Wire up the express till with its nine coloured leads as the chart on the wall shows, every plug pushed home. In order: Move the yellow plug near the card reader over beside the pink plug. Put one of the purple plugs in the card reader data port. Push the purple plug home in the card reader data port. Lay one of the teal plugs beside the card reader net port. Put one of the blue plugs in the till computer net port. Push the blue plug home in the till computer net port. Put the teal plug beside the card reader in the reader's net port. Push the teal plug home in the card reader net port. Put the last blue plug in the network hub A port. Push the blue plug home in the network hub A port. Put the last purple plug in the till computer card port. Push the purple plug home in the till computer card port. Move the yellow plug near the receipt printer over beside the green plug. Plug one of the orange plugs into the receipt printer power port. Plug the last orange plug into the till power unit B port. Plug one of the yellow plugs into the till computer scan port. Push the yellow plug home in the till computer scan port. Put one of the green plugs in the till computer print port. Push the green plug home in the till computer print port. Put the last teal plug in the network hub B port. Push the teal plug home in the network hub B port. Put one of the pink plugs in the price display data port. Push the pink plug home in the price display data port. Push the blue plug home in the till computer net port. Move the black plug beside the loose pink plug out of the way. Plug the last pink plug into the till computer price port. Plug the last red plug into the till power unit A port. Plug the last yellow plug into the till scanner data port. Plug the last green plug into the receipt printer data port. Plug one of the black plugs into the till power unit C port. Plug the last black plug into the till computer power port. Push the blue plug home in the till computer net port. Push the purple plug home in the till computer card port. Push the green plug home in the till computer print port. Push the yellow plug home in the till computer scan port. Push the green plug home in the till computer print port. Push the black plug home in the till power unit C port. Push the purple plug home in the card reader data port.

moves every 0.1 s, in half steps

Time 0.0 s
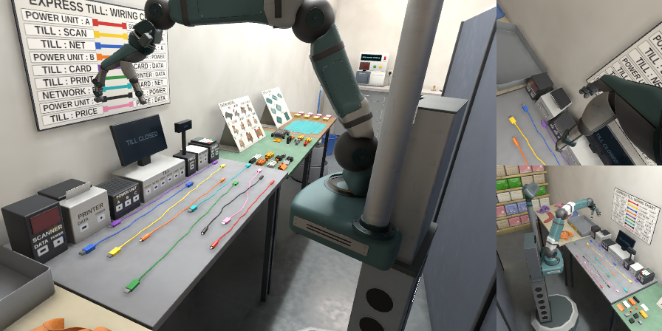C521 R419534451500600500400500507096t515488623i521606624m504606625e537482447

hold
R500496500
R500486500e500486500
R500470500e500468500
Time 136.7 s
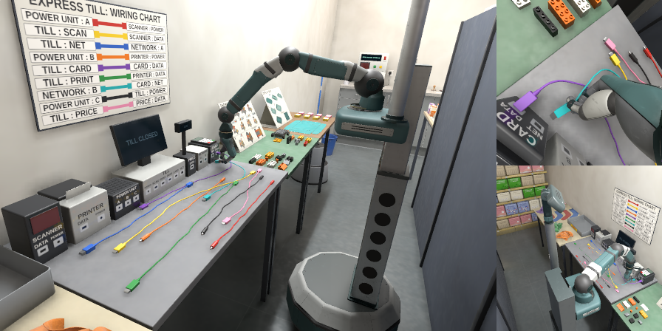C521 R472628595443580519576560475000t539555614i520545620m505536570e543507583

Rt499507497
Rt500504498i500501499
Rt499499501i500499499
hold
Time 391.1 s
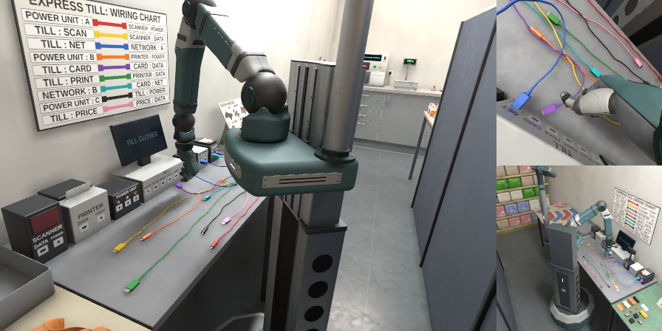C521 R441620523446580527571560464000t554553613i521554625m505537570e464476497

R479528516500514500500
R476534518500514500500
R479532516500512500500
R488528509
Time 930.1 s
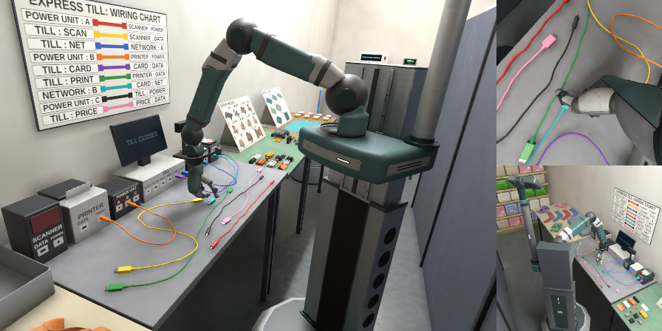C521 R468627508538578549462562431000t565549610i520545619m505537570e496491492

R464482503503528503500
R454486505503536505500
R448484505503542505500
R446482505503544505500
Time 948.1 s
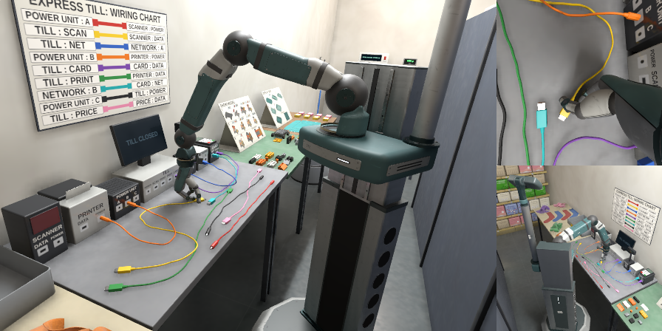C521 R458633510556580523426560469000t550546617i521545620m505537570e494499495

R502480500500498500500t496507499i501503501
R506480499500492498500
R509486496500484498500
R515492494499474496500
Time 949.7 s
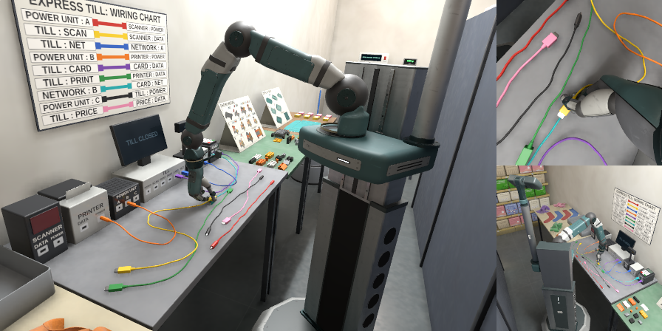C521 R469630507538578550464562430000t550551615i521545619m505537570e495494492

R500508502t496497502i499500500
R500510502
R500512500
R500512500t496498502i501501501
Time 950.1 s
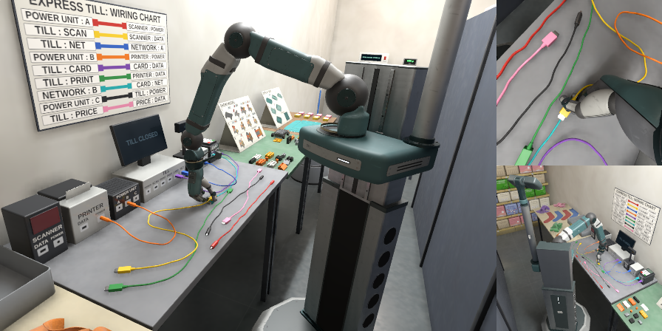C521 R469632507538578549464562430000t550547616i520543618m505537570e495494492

R500510500t496500501i501502501
R500510502t497501501
R502510501t497503500
hold
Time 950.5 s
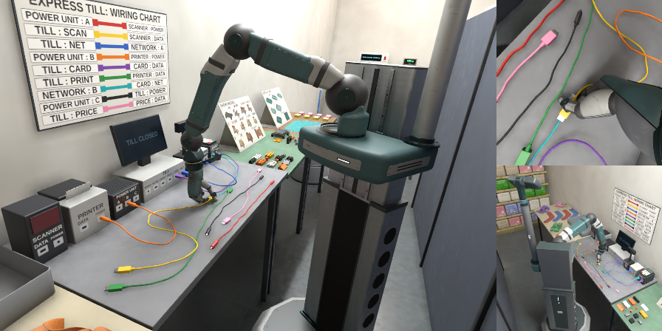C521 R469632507538578550464562430000t552545616i520542617m505537570e494495492

hold
hold
R502500501
R502496501
R502492501
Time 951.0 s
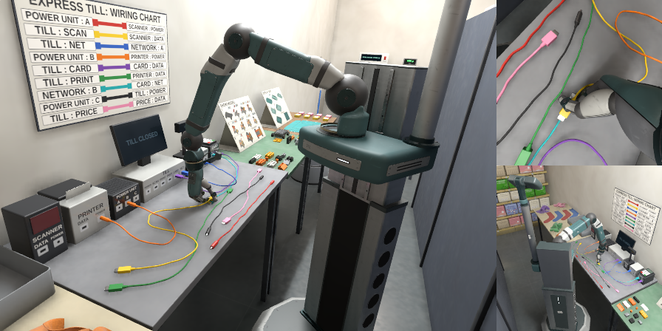C521 R469632507538578550464562430000t552546616i521543618m505537570e495495492

R500488500
R500486500i500499500
R500486500i500497499
R500490500
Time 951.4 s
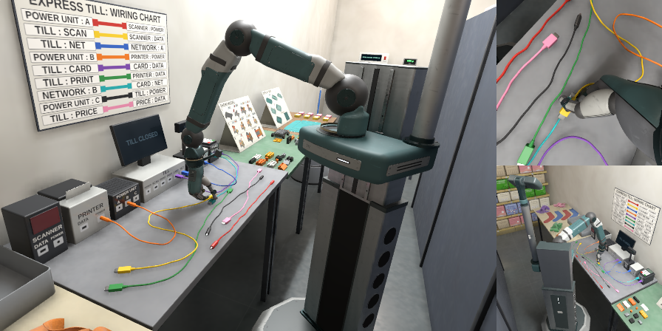C521 R469630507538578549464562430000t551547616i521546620m505537570e496492492

Rt497503500i499497498
hold
hold
hold
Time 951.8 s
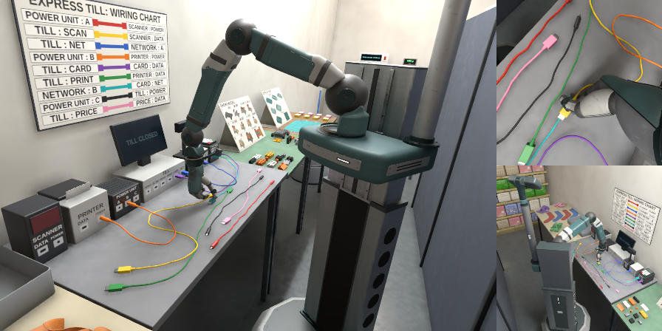C521 R469629507538578549464562430000t551547616i520544619m505537570e496492492

Rt496502501
hold
Rt496501501
hold
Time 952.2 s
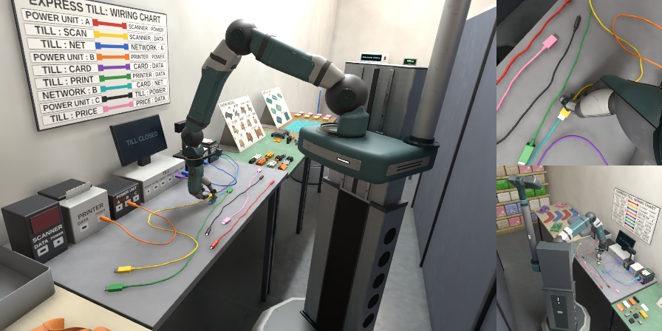C521 R469629507538578549464562430000t551548616i520544619m505537570e496492492

hold
Rt496502500
hold
hold
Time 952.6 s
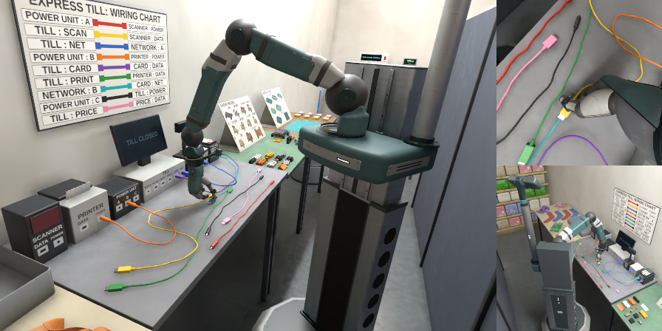C521 R469629507538578549464562430000t551547616i520544619m505537570e496492492

hold
R497484511501494506500
R494468526503486512500
R495464545503480512500
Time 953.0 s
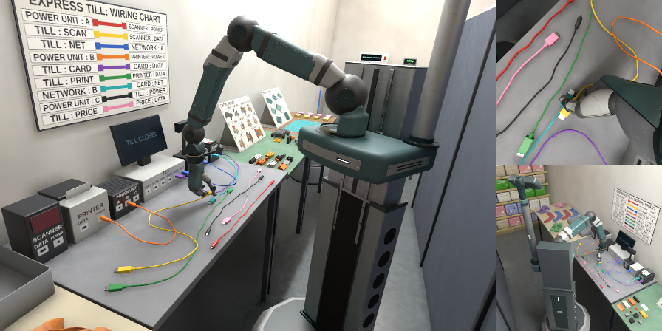C521 R468625510532579552465561429000t551548616i520544619m505537570e498488492

R496468559502478510500
R498474566501476506500
R499480568500476502500
R497484563500474500500
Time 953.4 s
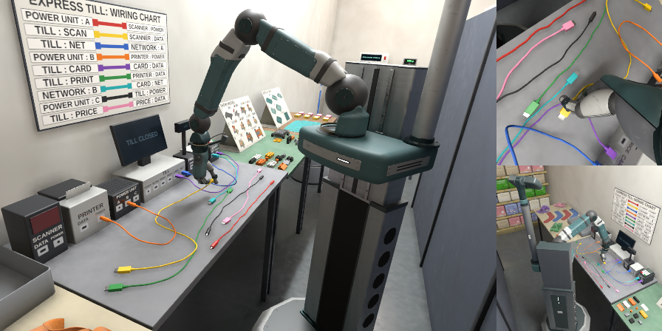C521 R467620523519580557475560424000t551548616i520544619m505537570e502484499

R492486551500468500500
R488490528500464498500
R483496506500462500500
R478500487500458500500
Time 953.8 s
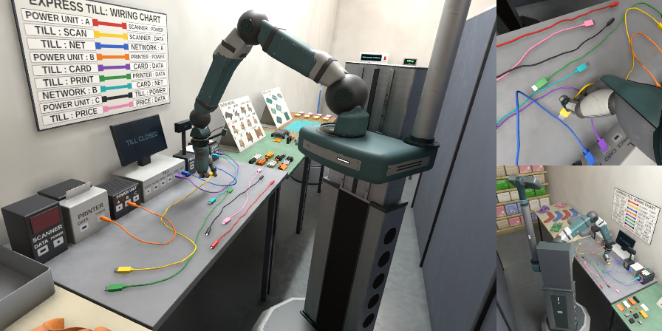C521 R465618531506580560492560420000t551548616i520544619m505537570e503485501

R476502477500454500500
R475502473500454500500
R474502471500454500500
R474502471500452500500
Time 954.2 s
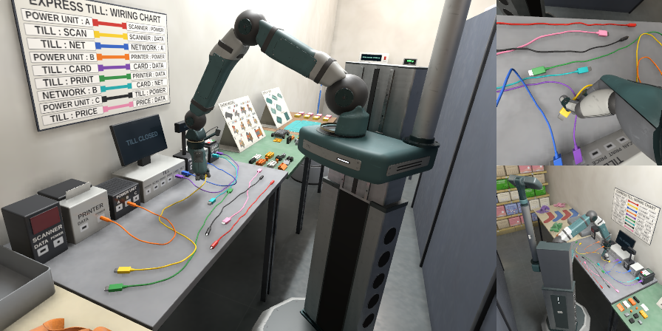C521 R458618525484580558522560423000t551548616i520544619m505537570e501485498

R472504472500452500500
R468504471500452500500
R463502468500454500500
R453500462500456500500
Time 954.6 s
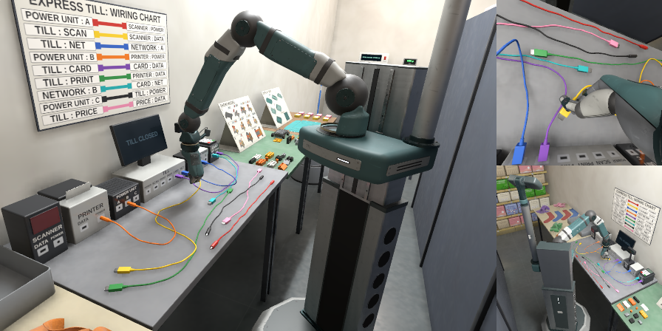C521 R451619519467580550545560434000t551548616i520544619m505537570e499487494

R448500457500460500500
R446500456500464500500
R446500458500466502500
R447500462500468502500
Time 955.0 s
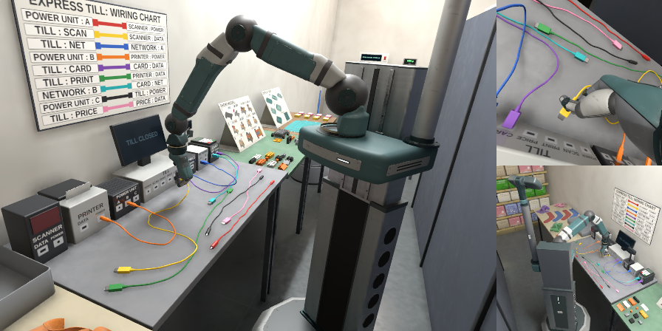C521 R438619509452580536564560452000t551548616i520544619m505537570e496490488

R454504466500472500500
R459514477500480500500
R466524488500486500500
R474528496
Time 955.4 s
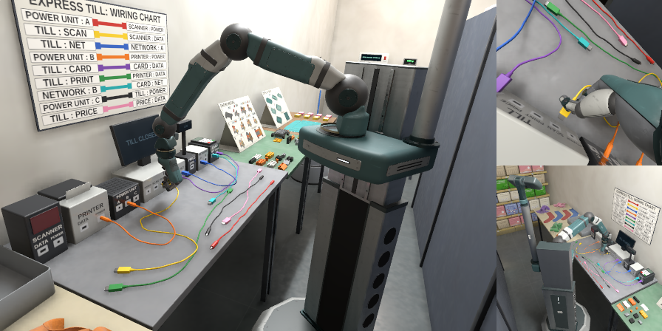C521 R430621504447580529570560462000t551548616i520544619m505537570e492497485

R484526502
R493516504
R497506503
hold
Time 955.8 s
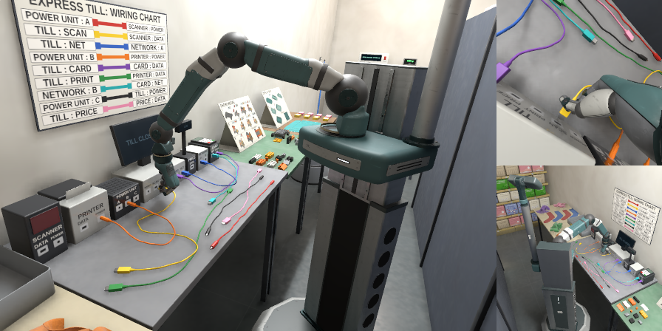C521 R426626504447580528571560463000t551548616i520544619m505537570e491501485

hold
hold
R500500500500498502500
hold
hold
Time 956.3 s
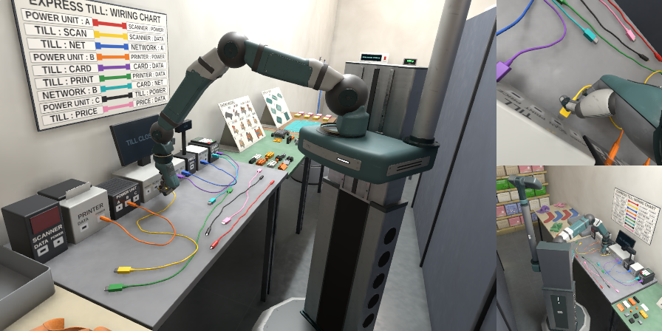C521 R426626504446580527571561464000t551548616i520544619m505537570e491501485

R498500500501500504500
R494500501502498508500
R492500502
R493500504
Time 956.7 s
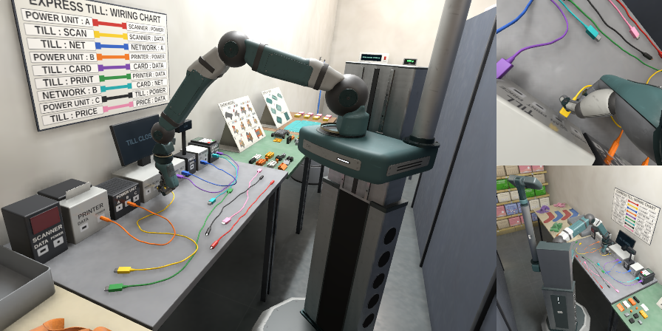C521 R425626504443577527569563465000t551548616i520544619m505537570e491500485

R495500503
R496500501500500502500
hold
hold
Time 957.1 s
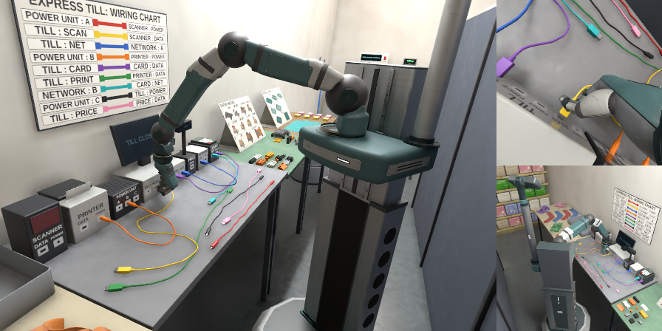C521 R424626504442577527569564465000t551548616i520544619m505537570e491501485

R498500500
hold
R499500502
hold
R498498500
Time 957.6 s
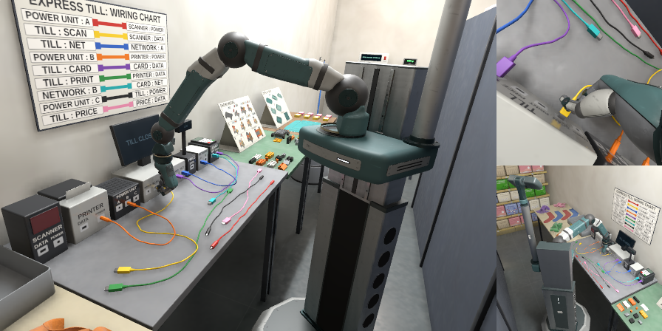C521 R424626505442577528569564465000t550548616i520545619m505537570e491501485

hold
R498500500
hold
hold
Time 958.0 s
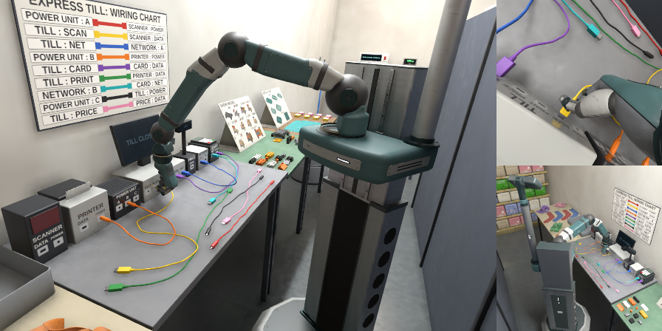C521 R424625505442577528569564465000t550548616i520545619m505537570e491501485

R498500500
hold
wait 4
Rt492501502
hold
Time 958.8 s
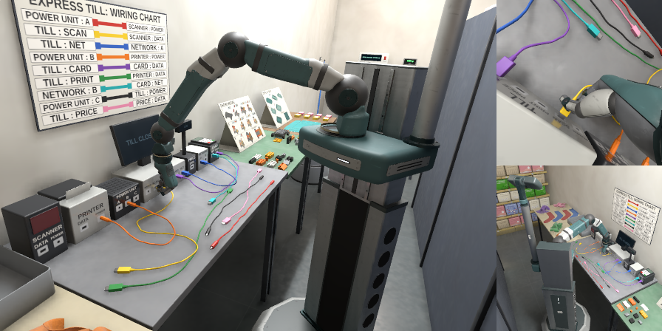C521 R424625505442577528569564465000t550548616i520545619m505537570e491501485

hold
hold
hold
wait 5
R496500499
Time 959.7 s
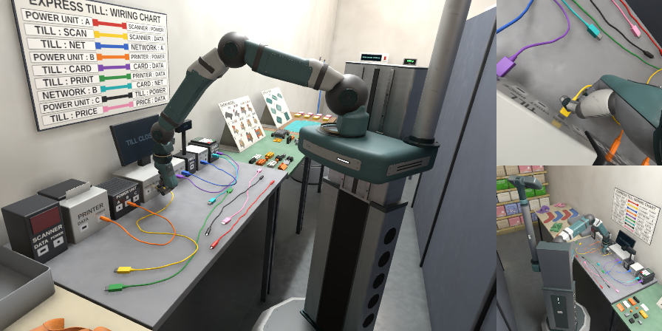C521 R424625505442577528569564465000t549548616i520545619m505537570e491501485

hold
hold
R499502502
R497502505
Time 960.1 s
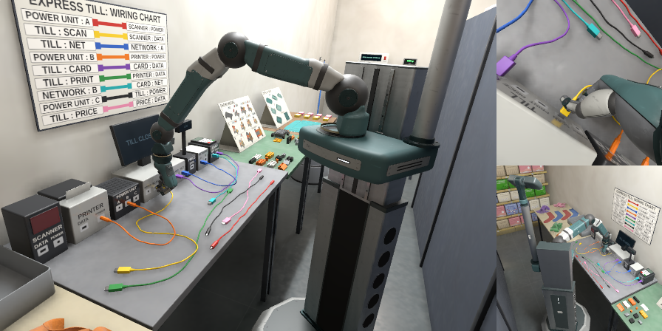C521 R424625505442577528569564465000t549548616i520545619m505537570e491501485

hold
hold
R496500499
hold
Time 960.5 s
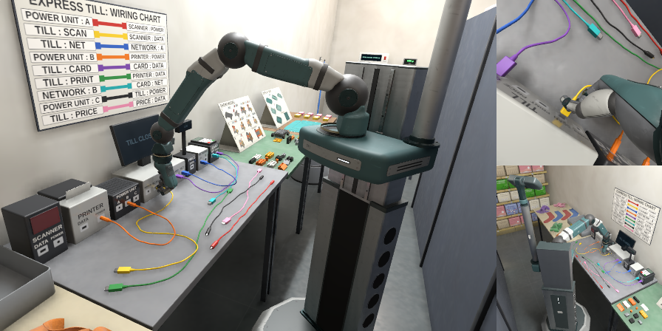C521 R424625505442577528569564465000t549548616i520546619m505537570e491501486

R494500500
hold
R497500503
R497500505
